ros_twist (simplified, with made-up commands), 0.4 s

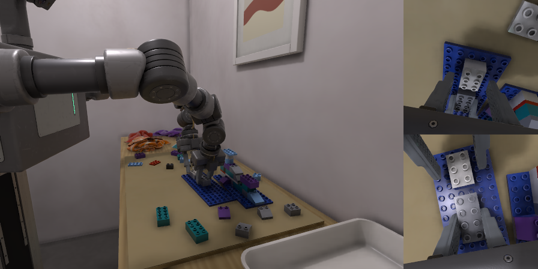R 547 97 38, -13 35 -93, 94 35 0, 31. L 521 169 52, 13 -35 -93, 94 35 0, 50. Base. Camera 486 -653 361, 7 98 -20, 100 -7 -1

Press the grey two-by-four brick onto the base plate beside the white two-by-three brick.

right_twist: {linear: {x: 0.000, y: 0.001, z: -0.036}, angular: {x: 0.00, y: 0.00, z: 0.00}}
right_gripper: {position: 0.021}
left_twist: {linear: {x: -0.002, y: 0.001, z: -0.020}, angular: {x: 0.00, y: 0.00, z: 0.00}}
left_gripper: {position: 0.050}
cmd_vel: {linear: {x: 0.000, y: 0.000}, angular: {z: -0.002}}
